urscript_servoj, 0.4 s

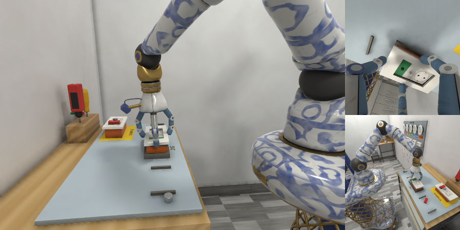R joints -23 48 -57 104 41 57 40, 480 -153 76, -8 -6 -100, -2 -100 6, 83, tips 0 -47 146, 44 26 147, -44 25 147. Torso joints 511. Base. Camera 495 409 302, -12 -96 -27, -99 12 1
servoj([-0.4096, 0.8304, -0.9998, 1.8154, 0.7226, 0.9918, 0.7037])
rq_move(106)
set_thumb([0.000, -0.047, 0.146])
set_index([0.044, 0.026, 0.147])
set_middle([-0.044, 0.025, 0.147])
set_torso([0.511])
set_base([0.000, 0.000, 0.0000])

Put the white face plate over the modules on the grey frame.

servoj([-0.3875, 0.7973, -0.9847, 1.8608, 0.7510, 0.9455, 0.6504])
rq_move(132)
set_thumb([0.000, -0.035, 0.145])
set_index([0.022, 0.017, 0.143])
set_middle([-0.022, 0.017, 0.143])
